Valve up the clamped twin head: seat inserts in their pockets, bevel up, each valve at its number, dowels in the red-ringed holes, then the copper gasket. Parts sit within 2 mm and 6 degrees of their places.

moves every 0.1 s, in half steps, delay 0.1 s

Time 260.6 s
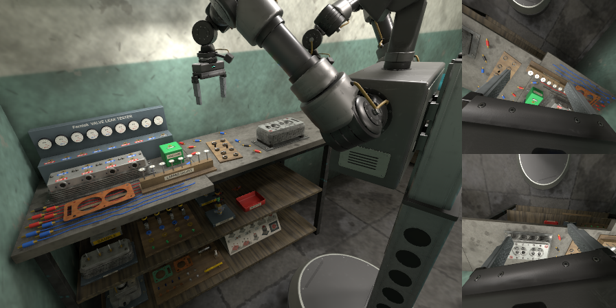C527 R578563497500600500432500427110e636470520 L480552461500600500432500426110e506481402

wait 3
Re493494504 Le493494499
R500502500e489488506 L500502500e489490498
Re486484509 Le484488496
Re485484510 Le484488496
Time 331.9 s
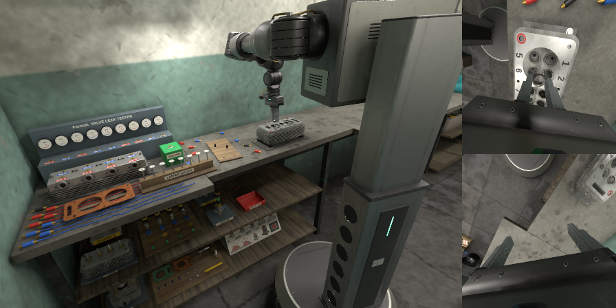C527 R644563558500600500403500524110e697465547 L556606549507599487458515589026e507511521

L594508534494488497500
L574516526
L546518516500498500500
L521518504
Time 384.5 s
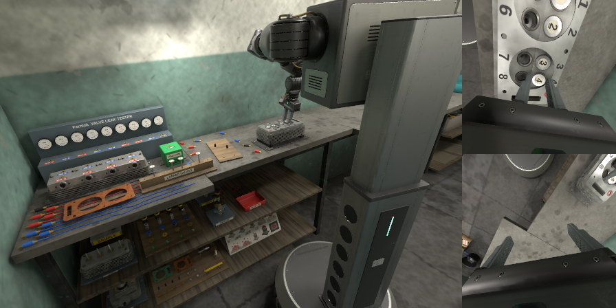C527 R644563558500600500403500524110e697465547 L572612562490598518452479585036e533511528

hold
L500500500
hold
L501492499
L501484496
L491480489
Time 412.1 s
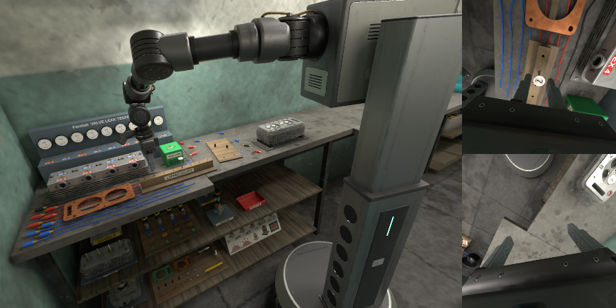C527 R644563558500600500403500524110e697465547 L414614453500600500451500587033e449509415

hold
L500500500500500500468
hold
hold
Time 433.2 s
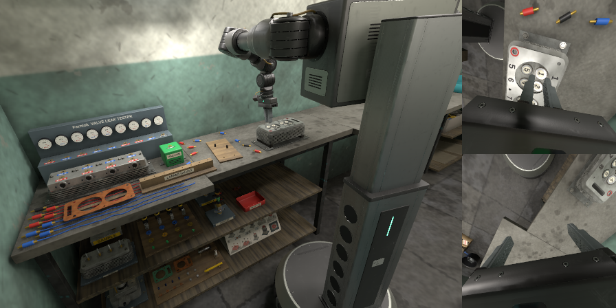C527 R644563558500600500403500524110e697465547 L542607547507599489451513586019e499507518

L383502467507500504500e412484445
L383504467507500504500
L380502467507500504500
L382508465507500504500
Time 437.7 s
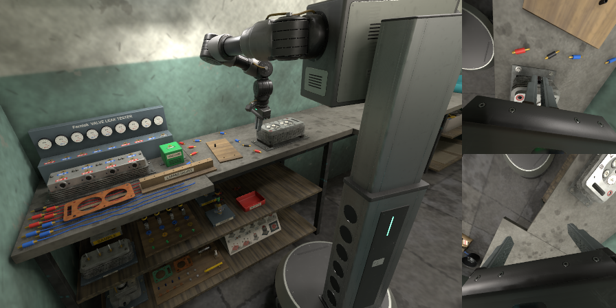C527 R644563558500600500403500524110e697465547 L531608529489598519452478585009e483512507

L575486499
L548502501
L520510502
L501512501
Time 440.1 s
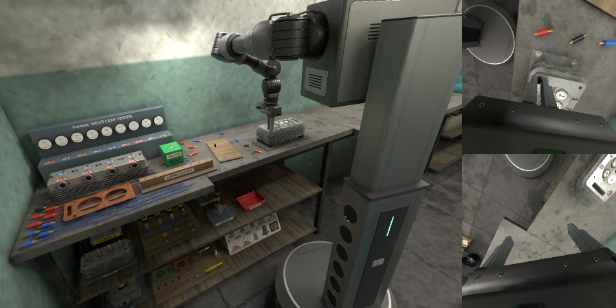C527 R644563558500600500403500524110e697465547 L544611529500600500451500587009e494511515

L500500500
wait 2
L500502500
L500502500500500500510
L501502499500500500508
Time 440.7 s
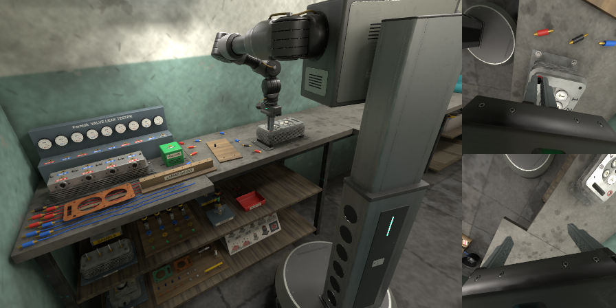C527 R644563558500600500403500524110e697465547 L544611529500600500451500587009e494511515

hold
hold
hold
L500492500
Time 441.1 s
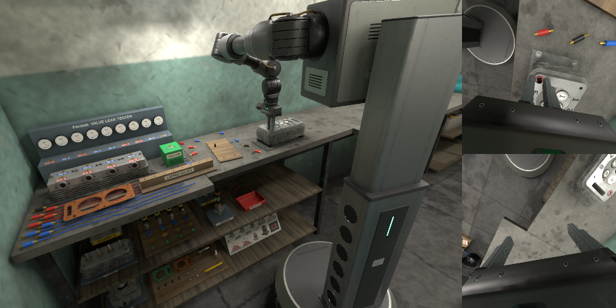C527 R644563558500600500403500524110e697465547 L544611529500600500451500587017e494512515

L497484500
L493478502
L484476502
L458478504e468476481
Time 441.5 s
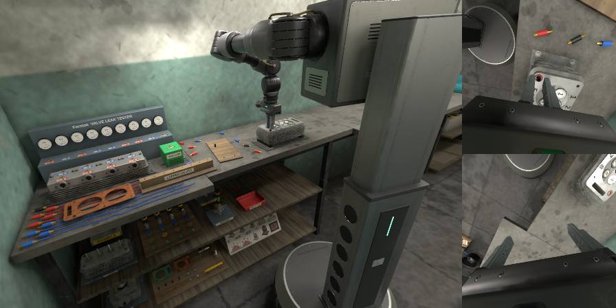C527 R644563558500600500403500524110e697465547 L544608529500600500451500587017e493510515

L429486508e447476466
L404500509e434488454
Re501504499 L394512510e429498447
Re500500500 L389516513e433502445
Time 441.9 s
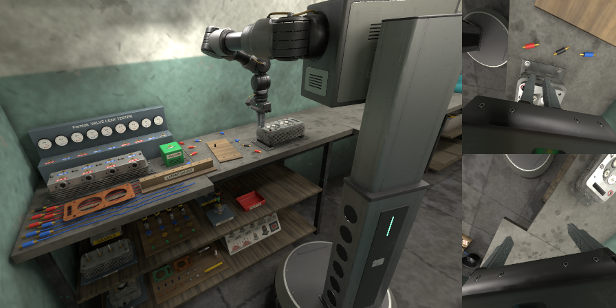C527 R644563558500600500403500524110e697465547 L529606530500600500451500587017e484506509

L390522512e442506445
L391526510e450506451
L393526512
L394526513
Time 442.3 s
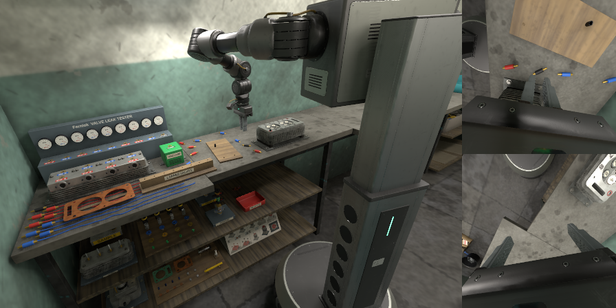C527 R644563558500600500403500524110e697465547 L507611533500600500451500587017e472507498

L391526513
L393528512
L394528510
L404532511
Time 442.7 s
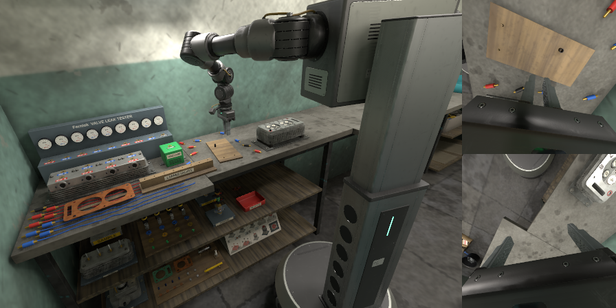C527 R644563558500600500403500524110e697465547 L486616535500600500451500587017e466509491

L418532511e498514496
L446530507
L469522504
L489512500
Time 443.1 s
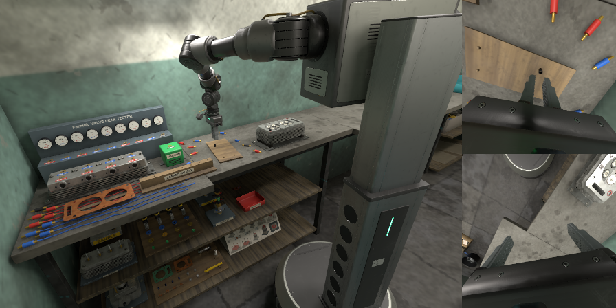C527 R644563558500600500403500524110e697465547 L471622536500600500451500587017e465513489

hold
hold
hold
hold
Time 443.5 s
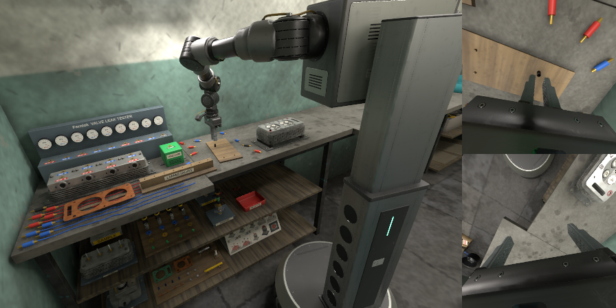C527 R644563558500600500403500524110e697465547 L470623536500600500451500587017e466514489

L500512500
L500522500
L501532499
L501532501
L500528500e504528498
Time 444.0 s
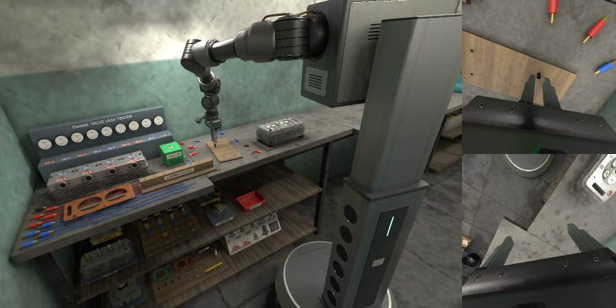C527 R644563558500600500403500524110e697465547 L471627536500600500451500587017e467516490

L501516501e501524496
L499508499
L500502500
hold
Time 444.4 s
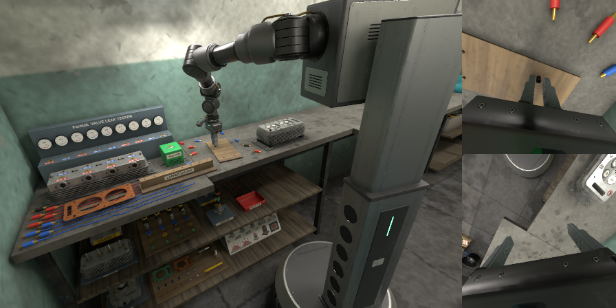C527 R644563558500600500403500524110e697465547 L471631537500600500451500587017e467521490

L500500500500500500483
L500498500
hold
hold
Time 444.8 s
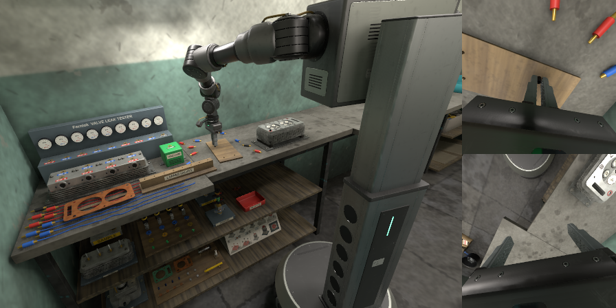C527 R644563558500600500403500524110e697465547 L470631536500600500451500587009e467521490

hold
L500490500
L500480500
L503472500
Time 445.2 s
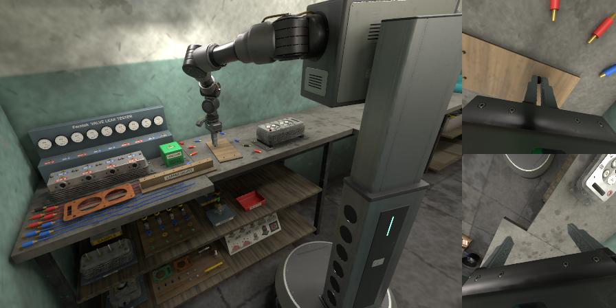C527 R644563558500600500403500524110e697465547 L470630536500600500451500587009e467521490

L504466498
L513448504
L530430509
L557424518
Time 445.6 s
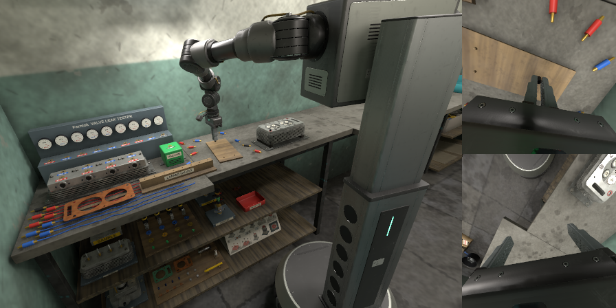C527 R644563558500600500403500524110e697465547 L472622537500600500451500587009e465516488

L580432523500500500500
L597450531506502503500e525468535
L606466534510502507500
L610480535511500505500
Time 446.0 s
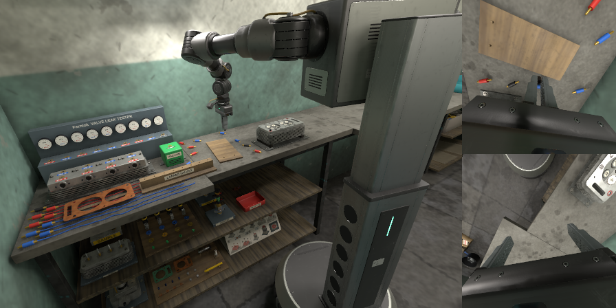C527 R644563558500600500403500524110e697465547 L488609542498600503452497587009e467509492

L610488535510500504500
L610492535507500504500
L613492535507500504500e571500564
L613494535507500504500
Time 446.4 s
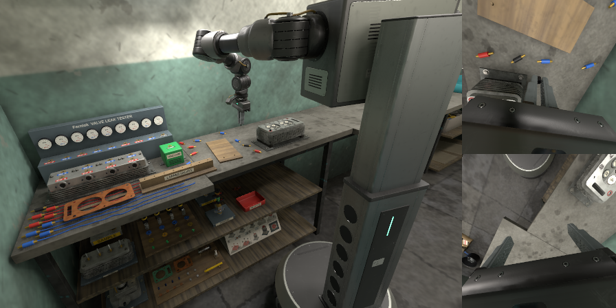C527 R644563558500600500403500524110e697465547 L510607550495599509452489587009e476508502

L611492536509500503500
L613492535509500503500
L611492533507500504500
L610494535507500504500e601498551
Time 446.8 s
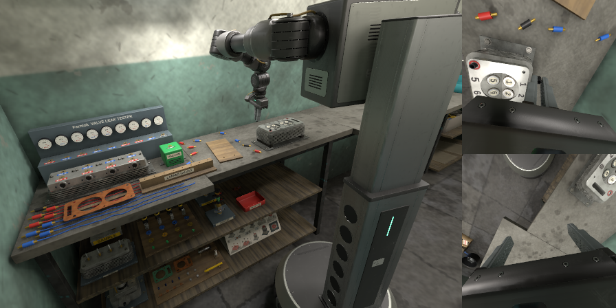C527 R644563558500600500403500524110e697465547 L532605557492599515452484586009e492509514

L611492536507500504500
L611492536510500504500
L613492535510500504500
L607496535510500504500
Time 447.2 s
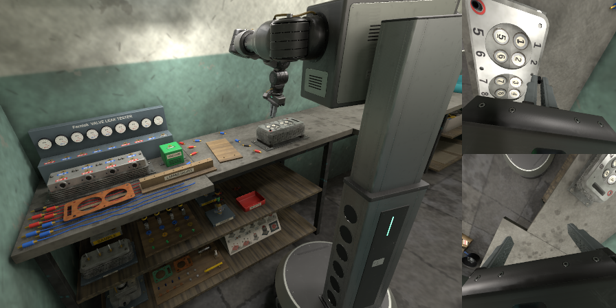C527 R644563558500600500403500524110e697465547 L555604564489597520452478585009e512509524

L600500534509500505500
L583508529
L559514522
L529516513
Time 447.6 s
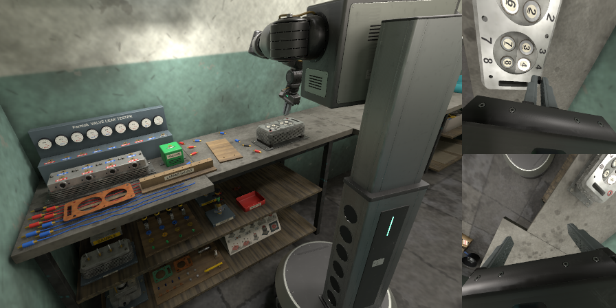C527 R644563558500600500403500524110e697465547 L573605571486596524453472584009e533511528

L507514507
L497508503
hold
hold
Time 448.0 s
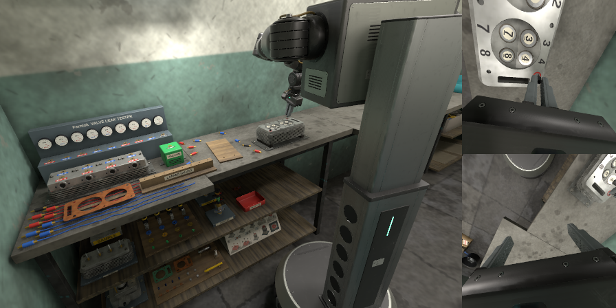C527 R644563558500600500403500524110e697465547 L575607573487596524453472584009e538514528

hold
L500508500
L497514500
L499516499
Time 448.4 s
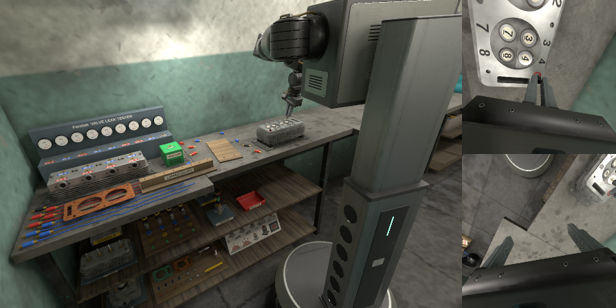C527 R644563558500600500403500524110e697465547 L575608573487596524453472584009e538514528

L499512499e506502500
L501508496
L503504494
L503504494491500495500
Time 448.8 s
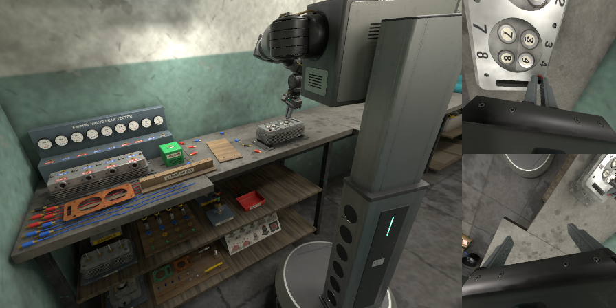C527 R644563558500600500403500524110e697465547 L575610572487596524453472584009e539515528

L501502499481500491500
L501502499476500488500
L500502500476500488500
L500500500477500487500
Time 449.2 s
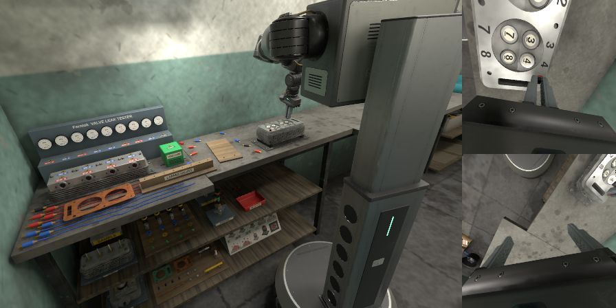C527 R644563558500600500403500524110e697465547 L575610572493599513452485586009e539516528

L500500500478500488500
L500500500486500492500
hold
L500500500
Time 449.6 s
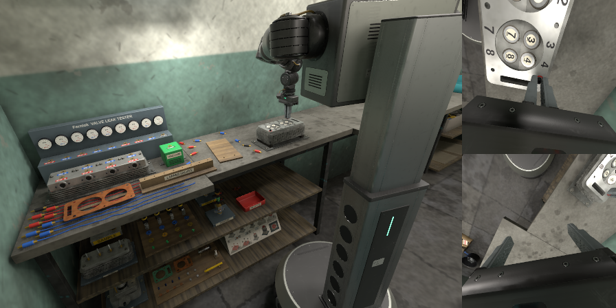C527 R644563558500600500403500524110e697465547 L575611573500600500451500587009e542517528

hold
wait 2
L500500500
L500502500500500500510
L500502500500500500508
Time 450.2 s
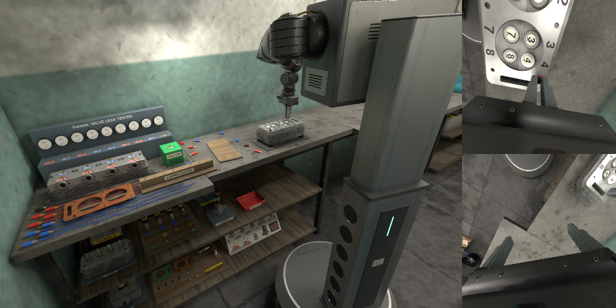C527 R644563558500600500403500524110e697465547 L575611573500600500451500587009e542517528

hold
hold
L497498500500500500528
L497486500
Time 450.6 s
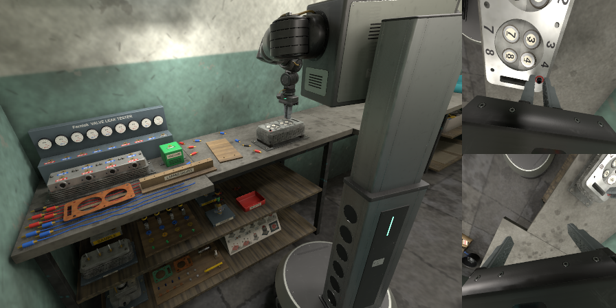C527 R644563558500600500403500524110e697465547 L575611573500600500451500587017e542518528

L500470500
L500440500
L500416500e485430505
L500402500e485418505
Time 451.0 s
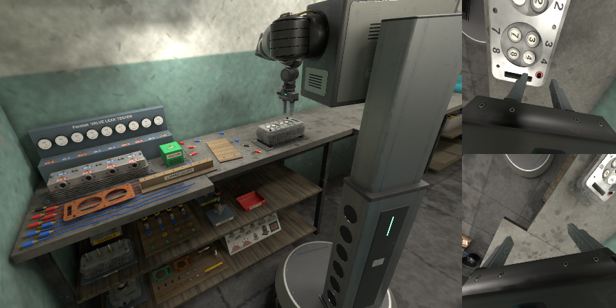C527 R644563558500600500403500524110e697465547 L575603573500600500451500587046e541514528

L501404499e489416500
L500426497e494436497
L497450500e497454497
L499480499e501482499
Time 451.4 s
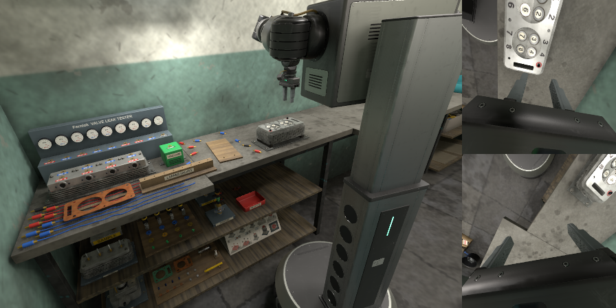C527 R644563558500600500403500524110e697465547 L575586573500600500451499587046e538498528

Le499490499
hold
hold
hold
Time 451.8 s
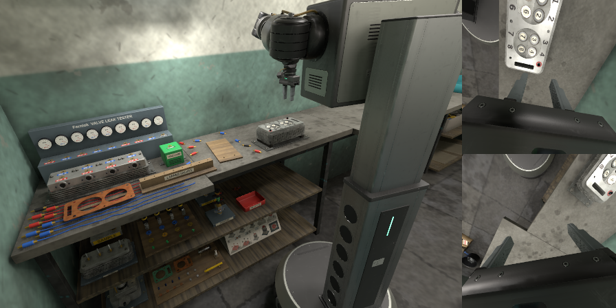C527 R644563558500600500403500524110e697465547 L575585573500600500451500587046e538495528

L500500500 B500500498
B500500494
B499500486
B499500477
R504500498 B499500469
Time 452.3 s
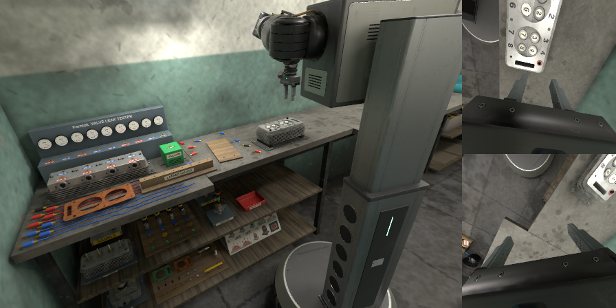C527 R646563558500600500403500525110e699465545 L577585573500600500452500588046e540495529

L504498498 B499500463
B498500456
R500500500500502500500 L503500500 B498500449
B498500443
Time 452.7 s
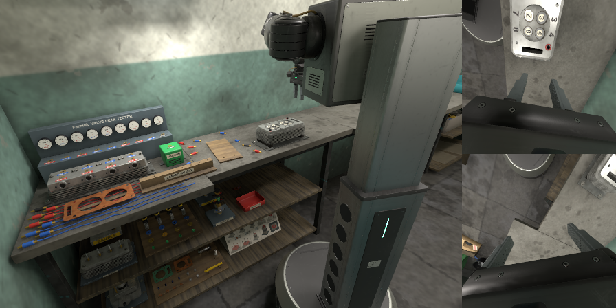C527 R659563553500600500406500535110e711465535 L592585575500600500462500592046e550495535

L501500499500502500500 B498500438
R503500497 L501500499 B497500432
B497500427
B497500423
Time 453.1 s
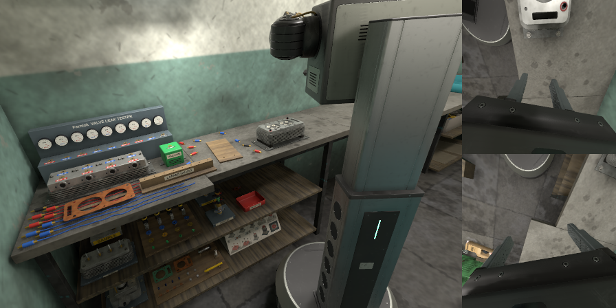C527 R679563541500600500415500552110e727465515 L618585575500600500479500598046e570495543

L501498499 B497500420
B497500417
B497500415
B497500413
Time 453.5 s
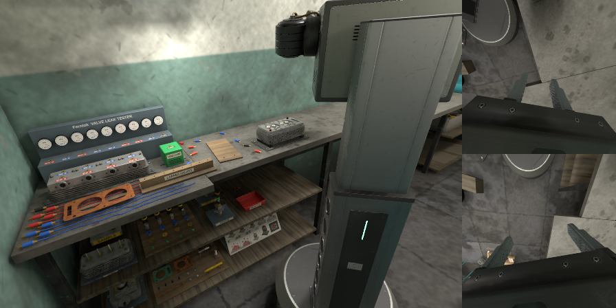C527 R702563521500600500429500570110e743465484 L650585568500600500502500600046e596495547

B496500412
B496500412
R499498499 B496500411
B497500413
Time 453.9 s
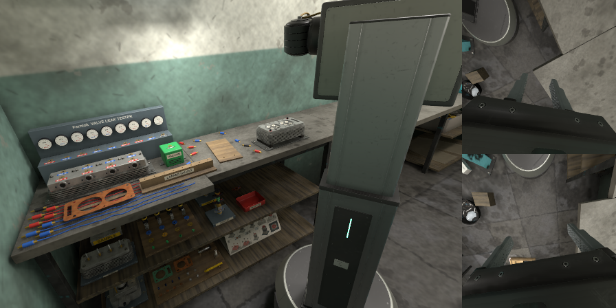C527 R722564493500600500448500586110e752465448 L683585552500600500527500596046e625495546

B497500414
B497500417
B497500420
B497500425
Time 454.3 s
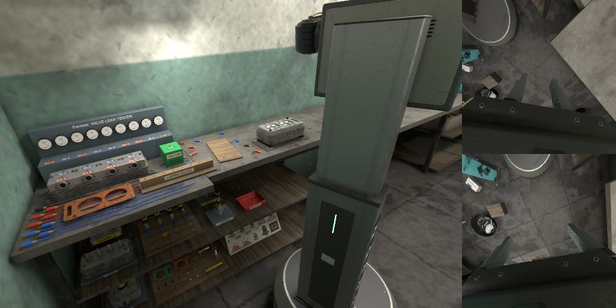C527 R733563463500600500471500596110e751465411 L710585529500600500550500587046e653495537

B497500429
B497500434
B497500440
B498500445
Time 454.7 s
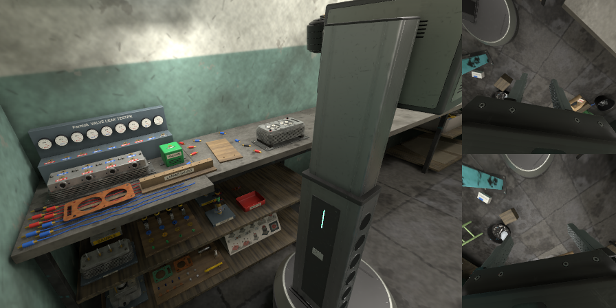C527 R737563435500600500491500600110e744465381 L728585505500600500567500575046e673495525

L499500501 B498500452
R499500504 L497500503 B498500458
B498500466
B499500473
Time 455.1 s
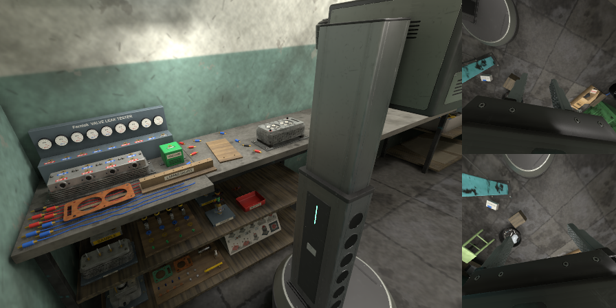C527 R736563416500600500506500600110e735465362 L737585487500600500577500564046e686495514

B500500481
L500500503 B500500489
R500500503 L500500506 B499500497
B495500507
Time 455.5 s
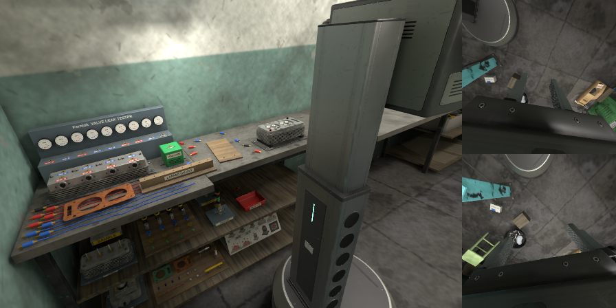C527 R735563408500600500512500599110e731465354 L740585478500600500580500559046e691495509

B490500519
B483500531
R494496503 L493496502499498499500 B476499541
R496496504499498499500 B469499552
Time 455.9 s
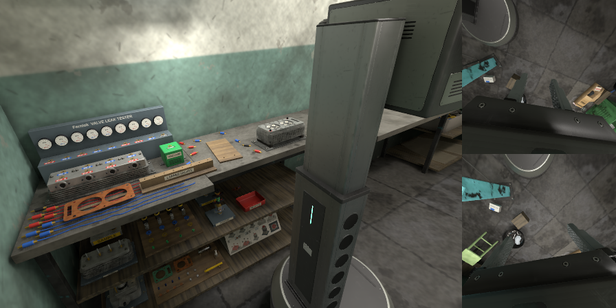C527 R733564413499600500507500600110e731465358 L735585484500600500578500563046e683495512

L494498503 B464498561
B461498568
B457497575
B454497578
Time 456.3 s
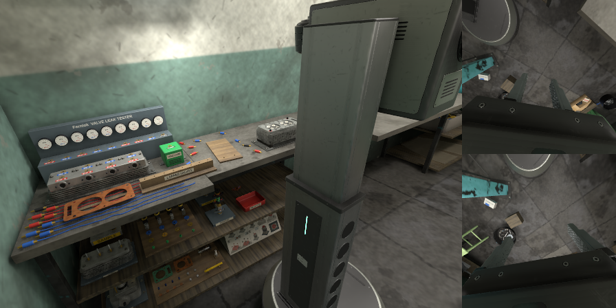C527 R720563429500600499489501599110e727465375 L710585498500600500565500576046e655495518

R499500499 B452496582
B452496582
B453496581
L500500500 B454497577
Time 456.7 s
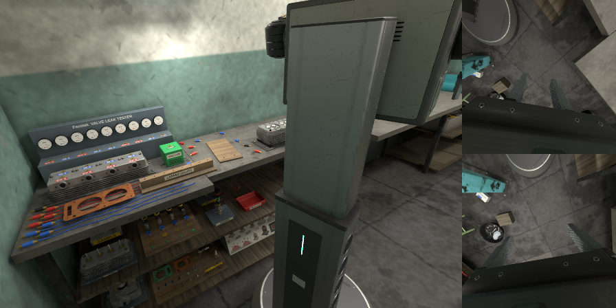C527 R699563446500600499466501594110e719465396 L673585511500600500546500589046e615495518

R501500499501500501500 B457497574
B460497569
B464497563
R501500499 B469498552
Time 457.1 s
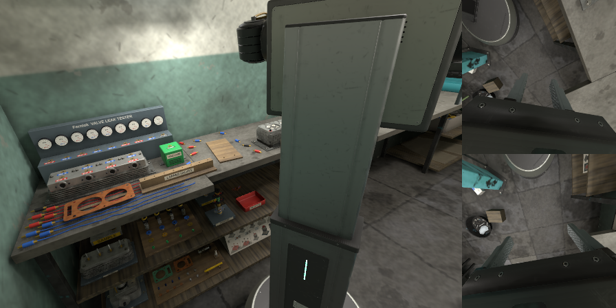C527 R676563457500600500447500585110e707465412 L637585515501600500525500597046e579495509

L503500500 B474498542
B481499531
R506502500 B488499520
L506502500 B495499509
